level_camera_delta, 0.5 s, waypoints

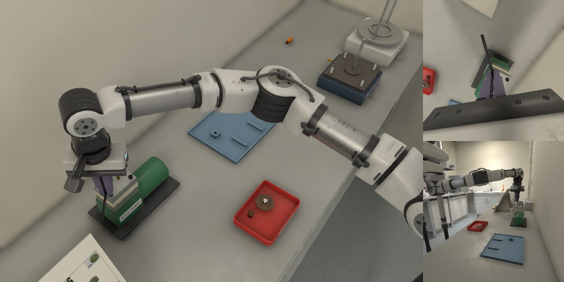R -204 693 471, 1 100 0, -100 1 -4, 4. Base. Camera 866, 2 75 66, 100 -3 0

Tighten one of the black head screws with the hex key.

R499503498500500500496 B500500500
